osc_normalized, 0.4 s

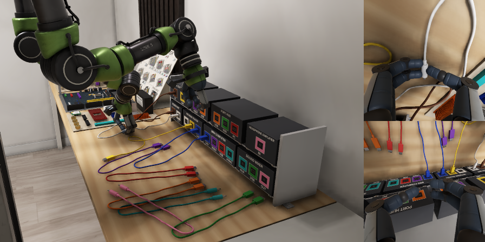R 512 -119 971, 21 24 -95, -5 97 23, 19, tips 0 -18 129, 12 18 131, -12 18 131. L 368 228 779, 5 2 -100, -34 94 0, 5, tips 0 12 127, 12 -11 130, -12 -10 130. Base. Camera 55 -998 1305, 39 85 -36, 91 -42 0

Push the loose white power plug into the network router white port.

[0.000, 0.000, 0.000, 0.000, 0.000, 0.000, 0.70, 0.000, 0.000, 0.000, 0.000, 0.000, 0.000, 0.000, 0.000, 0.000, 0.026, -0.035, 0.180, 0.057, -0.175, -0.014, 1.00, 0.000, 0.009, 0.006, 0.000, -0.008, 0.001, 0.000, 0.000, 0.000, 0.000, 0.000, 0.000]
